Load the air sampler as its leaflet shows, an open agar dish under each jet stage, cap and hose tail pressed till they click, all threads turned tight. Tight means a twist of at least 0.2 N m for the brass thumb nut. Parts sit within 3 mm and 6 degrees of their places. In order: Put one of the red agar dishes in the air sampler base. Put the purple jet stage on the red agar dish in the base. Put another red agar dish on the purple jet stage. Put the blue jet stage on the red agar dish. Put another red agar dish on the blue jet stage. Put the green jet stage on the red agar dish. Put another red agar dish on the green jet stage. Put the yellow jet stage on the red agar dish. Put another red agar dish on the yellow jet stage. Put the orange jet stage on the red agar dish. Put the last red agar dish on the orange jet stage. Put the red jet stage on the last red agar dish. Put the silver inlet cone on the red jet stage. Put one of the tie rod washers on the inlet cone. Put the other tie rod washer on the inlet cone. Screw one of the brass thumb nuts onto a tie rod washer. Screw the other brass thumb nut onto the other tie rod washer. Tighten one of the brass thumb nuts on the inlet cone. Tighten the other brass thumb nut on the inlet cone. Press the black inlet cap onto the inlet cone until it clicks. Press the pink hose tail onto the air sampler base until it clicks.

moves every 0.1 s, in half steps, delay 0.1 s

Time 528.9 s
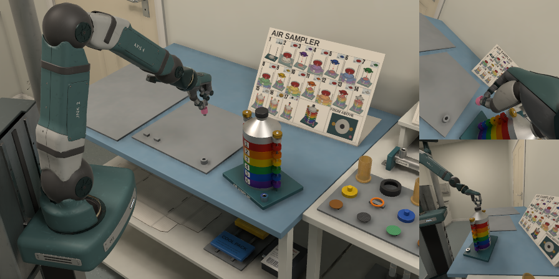C534 R479708609511598514559482579000t518538624i516557625m507544563e415612519

R540418454500514500500t500519493m500501499
R557440439500518500500
R566468428500522500500
R572486420500524500500
R575496416500524500500
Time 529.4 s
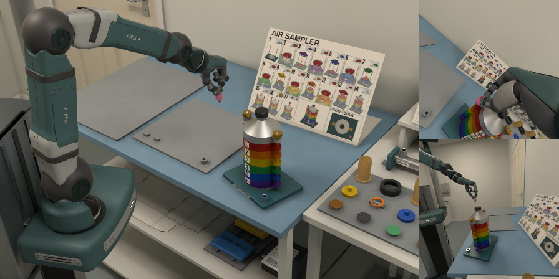C534 R493694594513598512572482568000t517538624i516557625m507545562e410611510

R576502414498526501500
R576502414498526501500
R576502414499524498500
R571516418499524498500
R566538423499522498500
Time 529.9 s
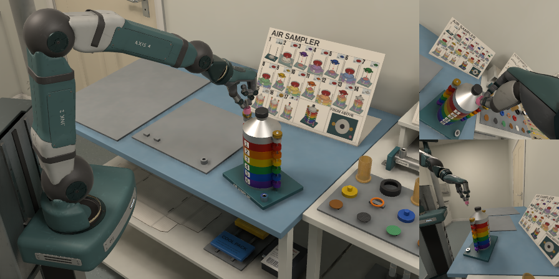C534 R511695573515598509585483550000t517538624i516557625m507545562e412611509

R553566440498516499500
R531590463498508501500
R514606483500504500500
R506610492
R503610495
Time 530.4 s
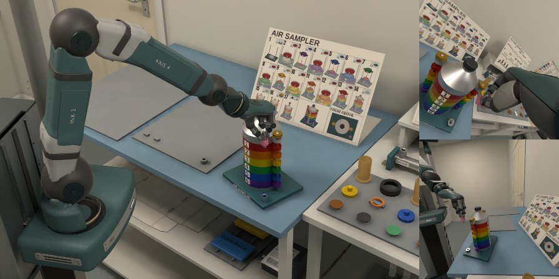C534 R518718565515599508589483543000t517538624i516557625m507545562e426614515

R501608498
R500606500
R500602500
R500586500
R499564498
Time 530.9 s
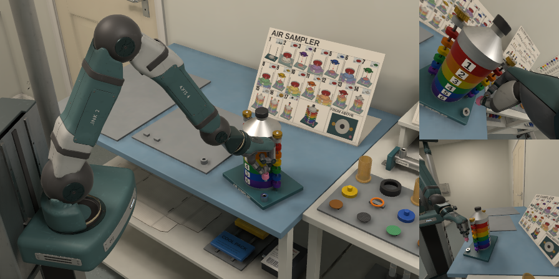C534 R519744565515599508589483543000t517538624i516557625m507545562e444623524

R498538499
R498516499
hold
Rt500518492i504482492
hold
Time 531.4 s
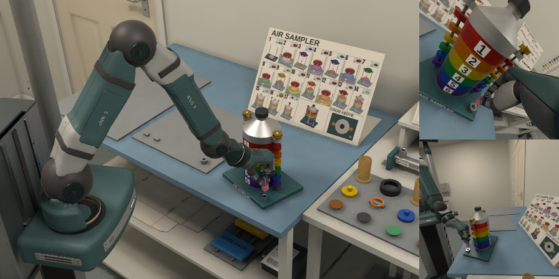C534 R518749564515599508589483543000t517538624i517557625m507545562e448625526

R502504499500500500500
R501512496
R498518494t505510497i496489496
R499518496t506503499i495495498
R500516500
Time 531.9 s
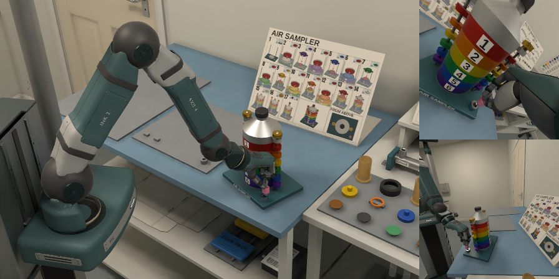C534 R518752564516599507589483543000t509540622i519556625m507545562e450627527

R500514500t506505499
R499514498t505509498i500492497
Rt505511497i501490496
Rt505512496i502487495
Rt505514495i502485494
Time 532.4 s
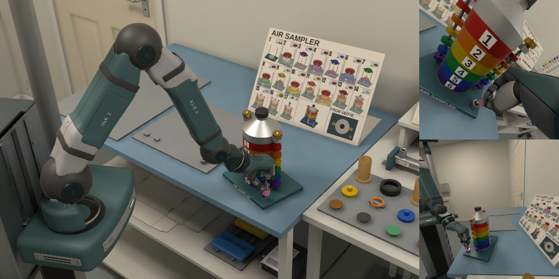C534 R518753564516598507589482543000t510540623i517556625m507545562e451628527

Rt505515494i502483493
R501508502t505516494i502482492
R502504501
R502502501
R501502502
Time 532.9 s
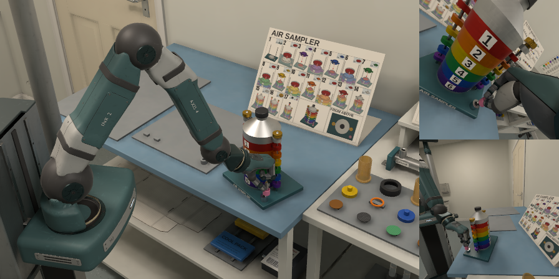C534 R519753564516598507589483543000t509540622i516555624m507545562e451628527

R499502502
R496502501
hold
R498502499t505516494
R499502496
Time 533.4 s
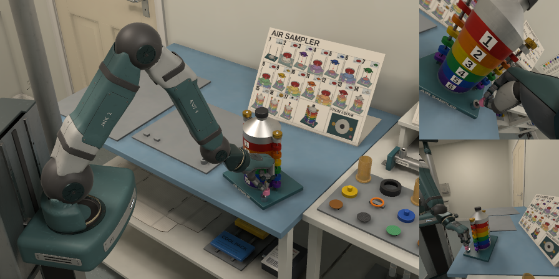C534 R518753564516598508589483543000t509540622i516555624m507545562e451628527

hold
R501502498
R503502497
R504502499
hold
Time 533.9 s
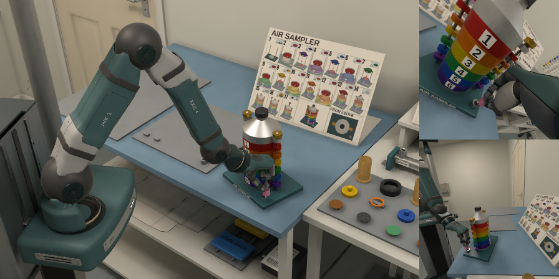C534 R519753563516598507589483543000t508540622i517555624m507545562e451628527

R502502501t504516494
R503502503
R501504502
R496508501t509509497i501493497
R496508499t509509497i501493497
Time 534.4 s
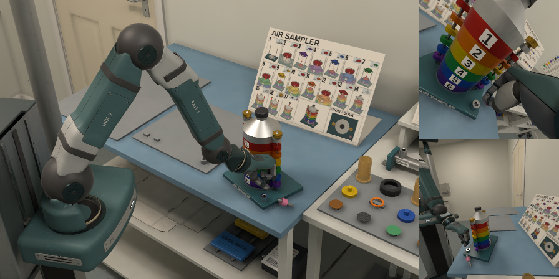C534 R519754564516599507589483543000t508548620i518545621m507545562e451628527

Rt507494505i498508505m499498512
hold
Rt507497504i499505504
Rt508500501i500502501m500501503
Rt508501500i500501500m500501498
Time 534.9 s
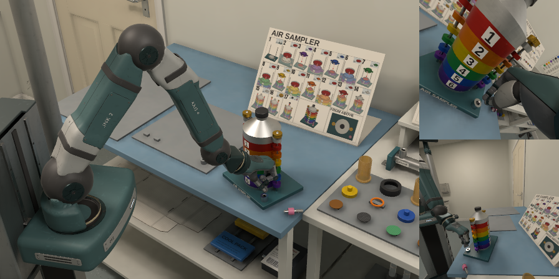C534 R518755564516599507589483543000t508545623i517548624m506543574e452629527

Rt507501500i500501500m501500497
Rm500500497
Rm500500497
Rt506500500i500502501m500500497
Ri501502501
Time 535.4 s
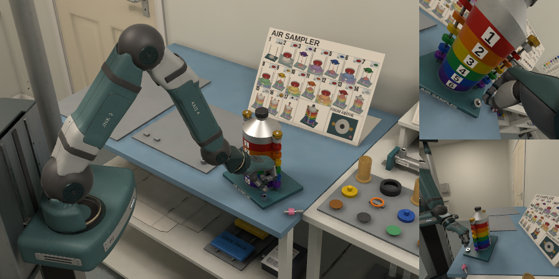C534 R518755564516599507589483543000t508546622i518548624m506544569e452629527

Rt506499500
Ri501502501
Rt505499500
Ri500503501
Ri500503501
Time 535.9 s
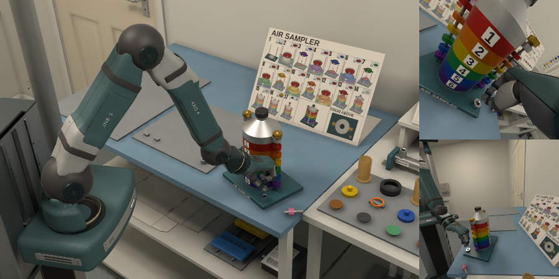C534 R518755564516599507589483543000t509545622i519548624m506544568e452629527

hold
Rt504499500
R498496499i501504501
R488482493t503492501i500508502m500500501
R476466489t503481502i499519503m500500504
R466450485t502476502i500523502m500500506
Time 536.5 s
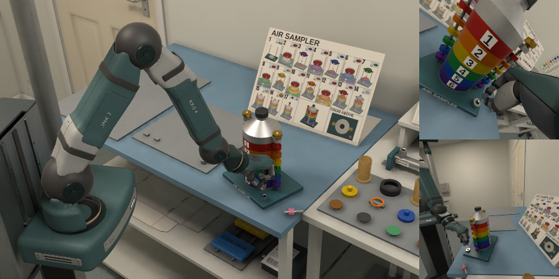C534 R516751563516599507589483543000t512538622i519556626m506543570e448626526

R460440485502500501500t501481501i499519500
R454432493506502505500t501490500i498510499
R450426507509504508500t502497500i498503499
R447422525515508514500i498500499
R445422540518510519500t501500501
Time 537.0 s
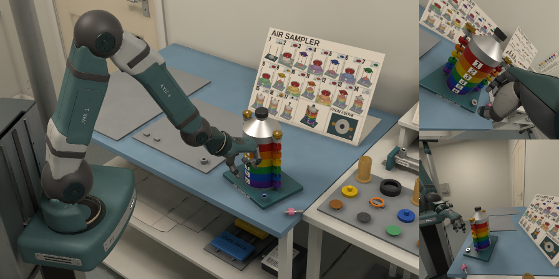C534 R504733563511598513591485539024t514520623i517574626m506543574e428615517

R444422549519510521500t501501501i499499500
R442422551519510521500
R442424551519510521500i499499500
R446428550517510520500t501501500
R458444540513508515500
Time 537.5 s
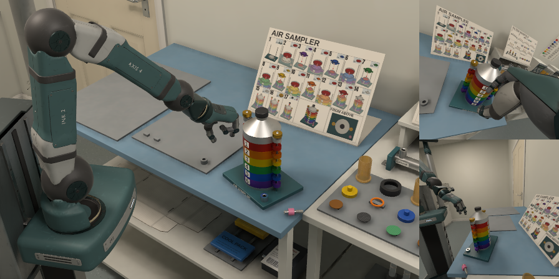C534 R489713576496596529596496528022t515521624i516573626m506543574e409611508

R471462528508506512500
R484480515504502507500
hold
hold
hold
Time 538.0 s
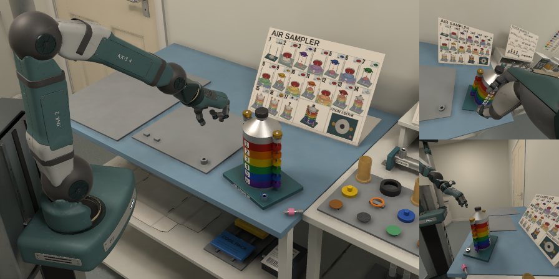C534 R485708580491594533597500526022t515521624i516573626m506543574e406610505

hold
B504500495
B512500485
B522499471
R506502498 B530499456
B538498444
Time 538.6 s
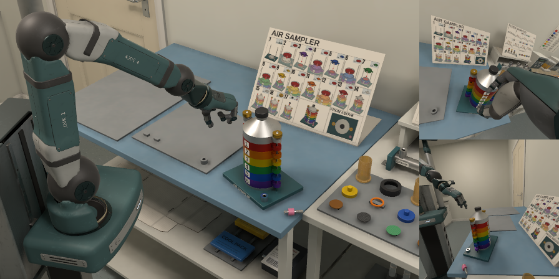C534 R496708573493594533598500521022t515521624i516573626m506543574e413610503

R501500498 B545497434
B552495426
B557494421
B562494418
B565493416
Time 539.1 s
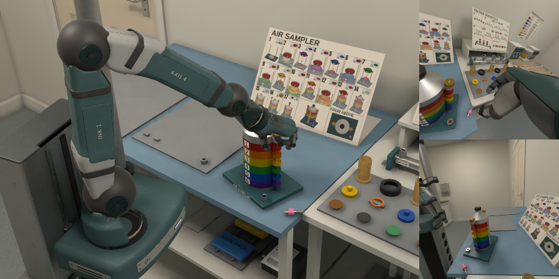C534 R534708536501594534600500496022t515521624i516573626m506543574e437610488

R501500498 B567493415
B569492415
B569493417
B566493421
B563493426
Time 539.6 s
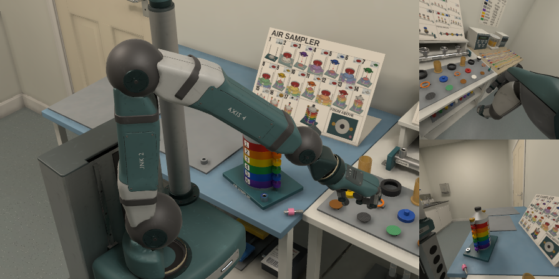C534 R569708478511594532594500466022t515521624i516573626m506543574e462610462

B560494431
B555495439
B548495446
B541496453
R499498502 B533497464
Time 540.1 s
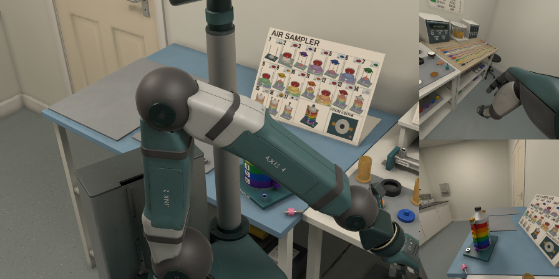C534 R583708427519594528583500445022t515521624i516573626m506543574e475610437

B526497475
B517498485
R499500502 B508498497
B503498504
B506498508
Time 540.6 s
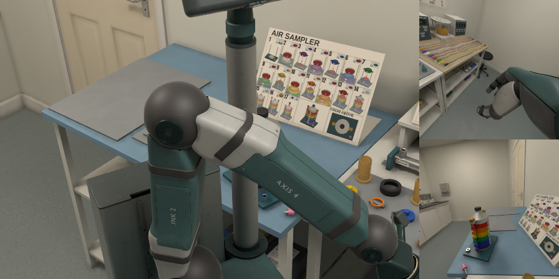C534 R585708414520594528580500441022t515521624i516573626m506543574e478610429

B512498514
B519498525
B525499538
B530500550
R500500500 B536501559
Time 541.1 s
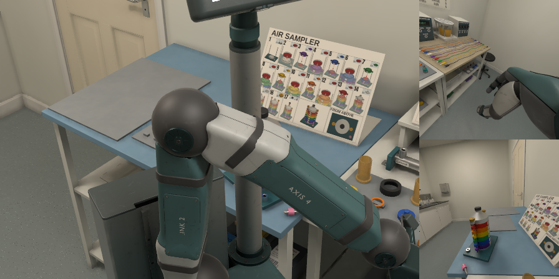C534 R591708413518594529584500446022t515521624i516573626m506543574e483610421

R500500500 B541502565
B547503570
B551503575
B555504578
B558505582
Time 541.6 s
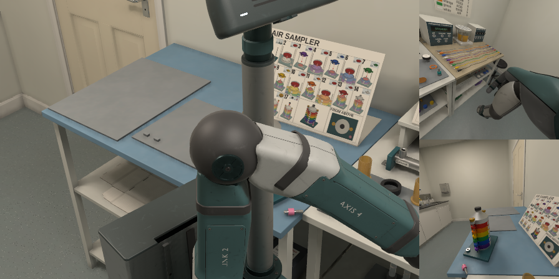C534 R607708419512594532594500466022t515521624i516573626m506543574e500610403

R501500502 B562506586
B565507587
B567507588
R501500502 B569508588
B570508588
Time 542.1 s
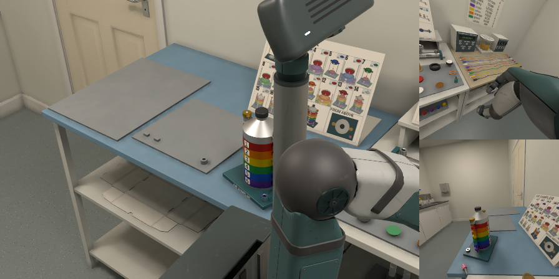C534 R626708433501594534600500496022t515521624i516573626m506543574e529610385

B571508588
B572508586
B571508585
B570507582
B569507581
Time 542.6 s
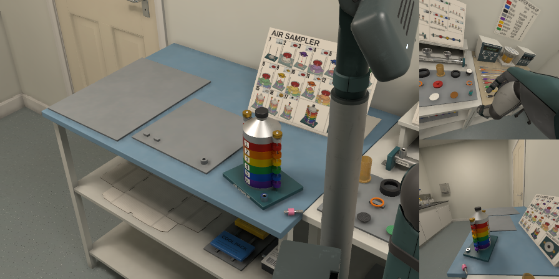C534 R641708453490594533596500528022t515521624i516573626m506543574e565610377

B567507578
B564506577
B561506571
B558506568
B555505563
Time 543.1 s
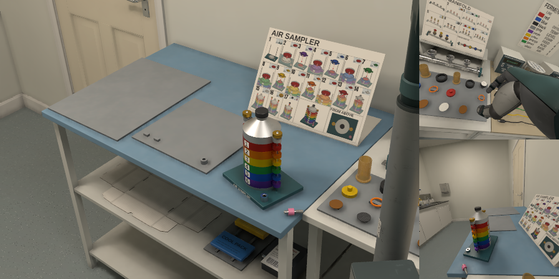C534 R649708474481594529584500555022t515521624i516573626m506543574e598610379

R500500500 B550504556
B546504550
B541503545
R500500500 B536503537
B531502530
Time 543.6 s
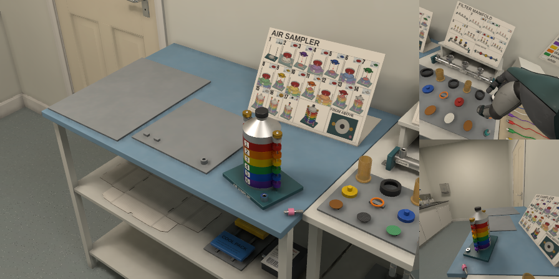C534 R651708491476594524571500571022t515521624i516573626m506543574e620610387

B525502522
B519501514
R501500498 B513501509
B508501505
hold
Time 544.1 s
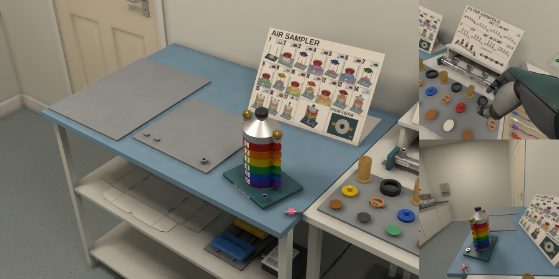C534 R653708496474594522566500575022t515521624i516573626m506543574e629610391

hold
hold
hold
hold
hold
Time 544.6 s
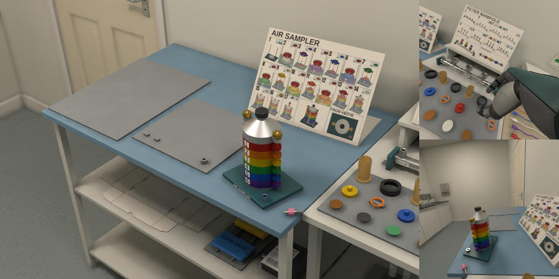C534 R653708496474594522566500575022t515521624i516573626m506543574e629610391

hold
hold
hold
R481506506500494500500 B500500500
R459514515500488500500
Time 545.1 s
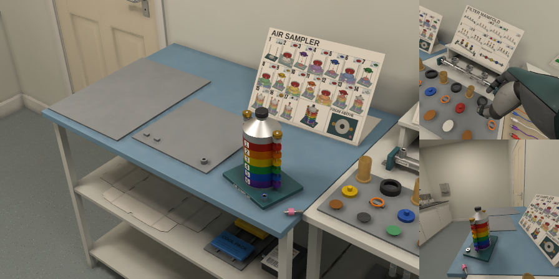C534 R652709497474594522565500576022t515521624i516573626m506543574e629610391

R432522525500482500500
R416528532500478500500
R404532536501476502500
R398532537501476502500
R397532538501476502500
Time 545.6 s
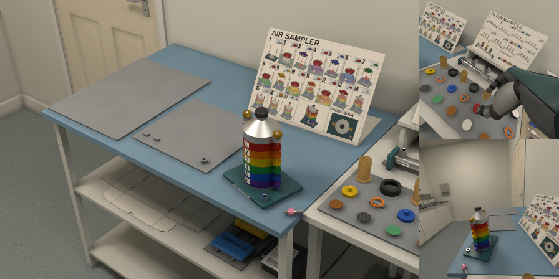C534 R631716505470594516549500587022t515521624i516573626m506543574e630611401

R396532536502476501500
R394532537502476501500
R394532537501478502500
R396532536501478502500
R395532534501480502500
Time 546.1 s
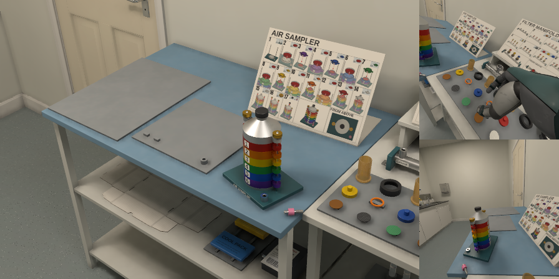C534 R605724514467594510530500595022t515521624i516573626m506543574e625615417

R395532534501480502500
R396532536501482502500
R396534536501482502500
R398534535501484502500
R404534536501486502500
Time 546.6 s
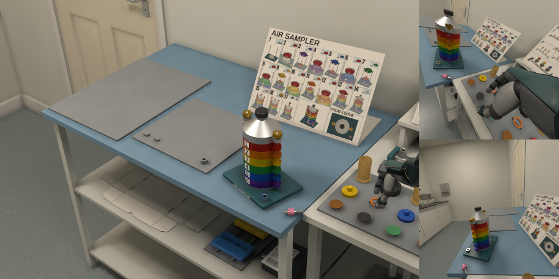C534 R579733523465594504514501599022t515521624i516573626m506543574e616623432

R409534538502488501500
R416536538502488501500
R422538539501490502500
R431538540501492502500
R437538540501494502500
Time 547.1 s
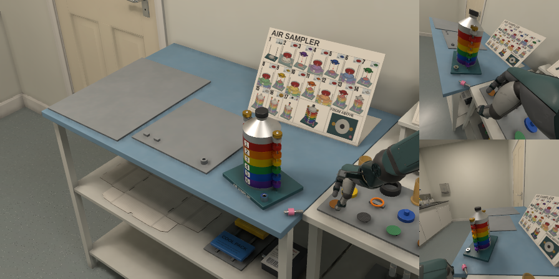C534 R559743533465594501504501600022t515521624i516573626m506543574e605635444

R443538538502494501500
R445536540502494501500
R449536539
R453536537500496500500
R459532531500496500500
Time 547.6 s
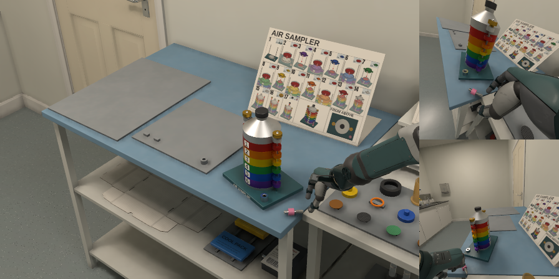C534 R545752544464593499499500600022t515521624i516573626m506543574e597649453

R468524525
R483512513
hold
hold
hold
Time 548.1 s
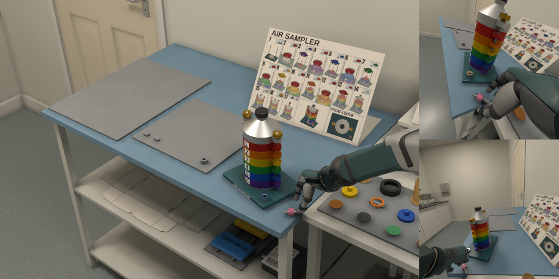C534 R540756547464593499498500600022t515521624i516573626m506543574e595655456

R500500500
hold
R497506505
R490516516501500502500
R486526521501502502500
R484530524501502504500
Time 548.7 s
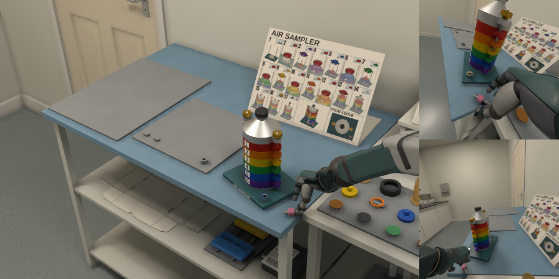C534 R539759550463593499498500600022t515521624i516573626m506543574e594659458

R487530521
R491528513
R495526506
R498524501
R500518500
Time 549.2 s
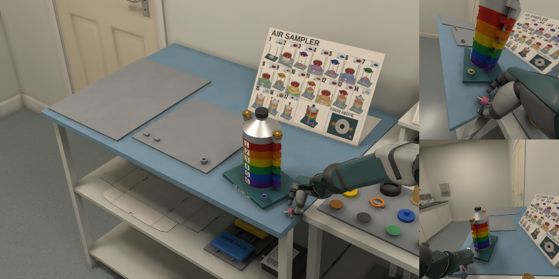C534 R536766553462593500499500600022t515521624i516573626m506543574e592667461

R502510499
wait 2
Ri500498500
Rt500506500i500493499m500500499
Rt500512498i501487497m500500497
R500498500t500513498i501488497
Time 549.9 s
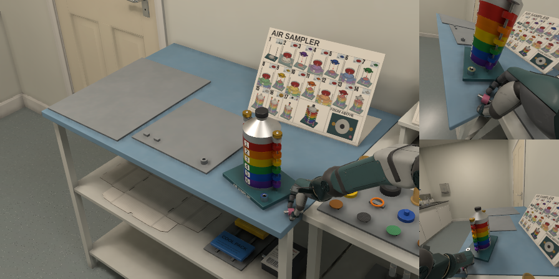C534 R536767553462593500499500600014t516526624i516566625m506543573e592668461

Rt499503501i499498501m500500501
R500498500t500496501i499505502
Rt500503499i500497499m500500501
Rt501516495i502485495m500500497
Rt502521493i503480493
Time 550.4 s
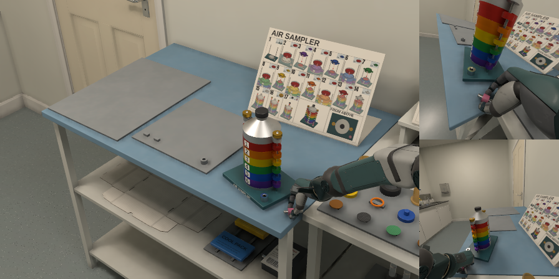C534 R536767553462593500499500600006t515531623i516562624m506543573e592668461

Rt500501500i500501500m500500501
Rt501508498i501493498m500500501
Rt502515495i502486495m500500497
Rt502517494i503483494m500500497
Rt502517494m500500497
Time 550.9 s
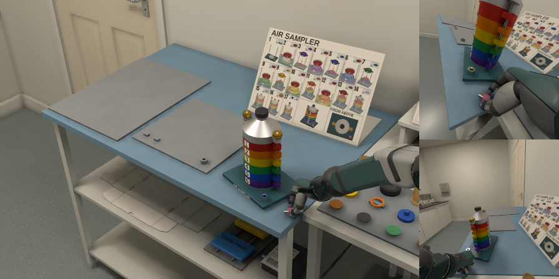C534 R536767553462593500499500600005t515533623i516562624m507543570e592668461

Rm500500497
Ri502483494
Rm500500497
hold
Rt502517495m500500497
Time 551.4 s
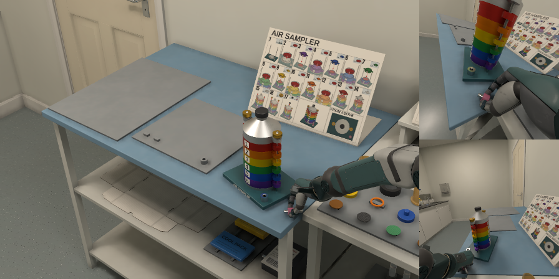C534 R536767553462593500499500600005t515533623i516562624m507544566e592668461

R500498500
R500484500
R500470500m500501499
R499462498505494496500
R496464499510488493500
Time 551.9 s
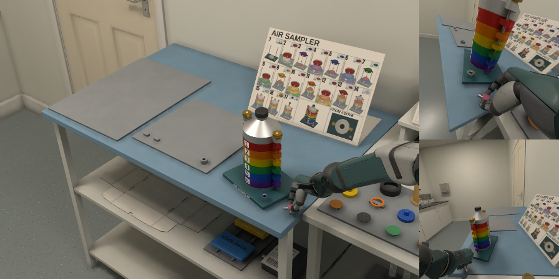C534 R536762553463593501498498600005t515533624i516562624m507544563e593664460

R490474503515480489500
R489486504518476484500
R488492502520474483500
R488494502520474483500
R488494502522474483500
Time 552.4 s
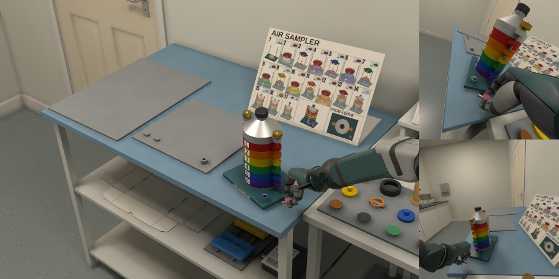C534 R534758554475596510476484596005t515533624i516562624m507544563e592662458

R488496502521474481500
R490494501521476481500
R490494501521476481500
R490494501521476481500
R487496500523476480500
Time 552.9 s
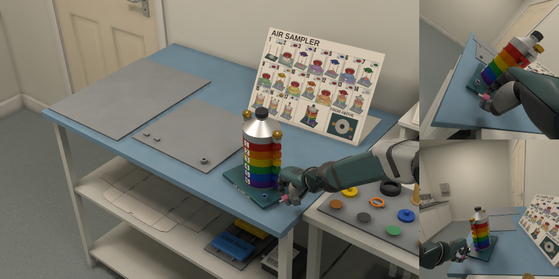C534 R532757555488596524452473583005t515533624i516562624m507544563e590663458

R487496500524478482500
R487496500524478482500
R490494501523478480500
R490496501523478478500
R490496501523480480500
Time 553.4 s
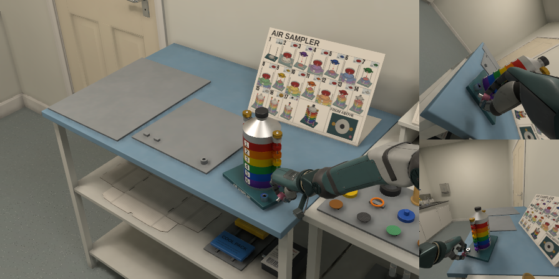C534 R529756556498590543431468565005t515533624i516562624m507544563e589663457

R490496501525480480500
R490496501525480480500
R489496499525480480500
R489498499525482480500
R490498501525482478500
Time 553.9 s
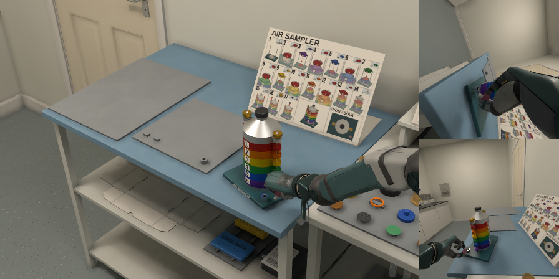C534 R527754557505578563415470544005t515533624i516562624m507544563e587664456

R492498500525482478500
R492498500527484477500
R490498501527484479500
R490498501527484479500
R490498503527486479500
